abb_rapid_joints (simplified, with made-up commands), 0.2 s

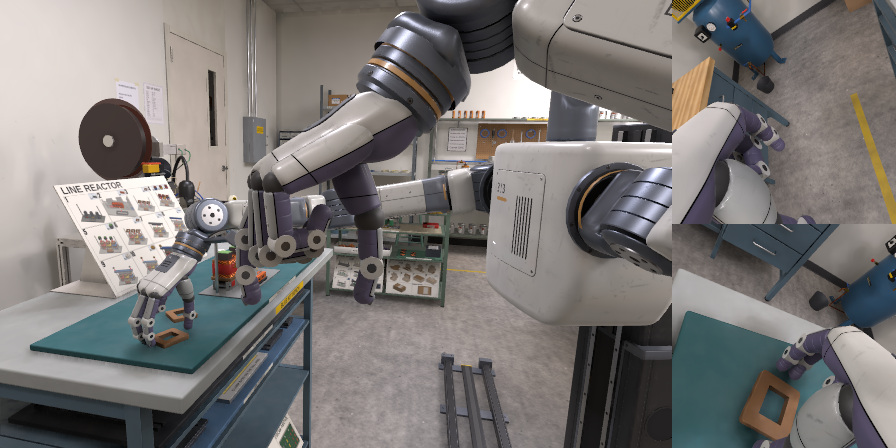R joints 77 19 -75 53 88 -57 -24, 724 -71 891, 0 0 -100, 61 79 0, 66, tips 15 6 125, 24 87 126, 6 87 126, -9 40 66, -21 39 60. L joints 124 81 -95 118 86 -83 36, 470 371 1124, 0 0 -100, -100 0 0, 45, tips 15 -6 124, 15 -88 126, 7 -44 74, -10 -40 66, -21 -39 60. Torso joints 650. Base. Camera 470 664 1223, -6 -98 -18, -100 6 2
T_ROB_R: MoveAbsJ [77.4,19.1,-74.9,53.2,88.3,-56.8,-24.3], v10, fine, tool0;
T_ROB_R: g_MoveTo 66.3;
T_ROB_R: Set_thumb [14.6,5.8,124.6];
T_ROB_R: Set_index [23.7,87.3,125.6];
T_ROB_R: Set_middle [6.3,87.1,125.7];
T_ROB_R: Set_ring [-9.5,40.0,65.8];
T_ROB_R: Set_little [-20.9,39.3,59.8];
T_ROB_L: MoveAbsJ [124.1,81.5,-94.8,117.7,86.0,-83.4,36.4], v10, fine, tool0;
T_ROB_L: g_MoveTo 44.9;
T_ROB_L: Set_thumb [15.0,-6.0,124.1];
T_ROB_L: Set_index [14.7,-87.6,125.6];
T_ROB_L: Set_middle [6.6,-44.0,74.3];
T_ROB_L: Set_ring [-9.7,-40.2,65.7];
T_ROB_L: Set_little [-20.9,-38.9,59.6];
Set_torso [650.1];
Set_base [0.0,0.0,0.0];

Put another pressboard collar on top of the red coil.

T_ROB_R: MoveAbsJ [76.7,18.9,-74.8,52.7,88.1,-56.2,-24.8], v40, fine, tool0;
T_ROB_R: g_MoveTo 66.4;
T_ROB_R: Set_thumb [14.7,5.5,124.6];
T_ROB_R: Set_index [23.6,87.8,125.6];
T_ROB_R: Set_ring [-9.5,40.0,65.3];
T_ROB_R: Set_little [-21.5,39.4,59.0];
T_ROB_L: MoveAbsJ [124.1,81.4,-94.9,117.7,86.0,-83.3,36.3], v10, fine, tool0;
T_ROB_L: Set_thumb [15.1,-5.8,124.2];
T_ROB_L: Set_index [14.8,-88.3,125.5];
T_ROB_L: Set_middle [6.7,-44.0,74.0];
T_ROB_L: Set_ring [-9.7,-40.2,65.8];
T_ROB_L: Set_little [-20.7,-38.9,59.4];
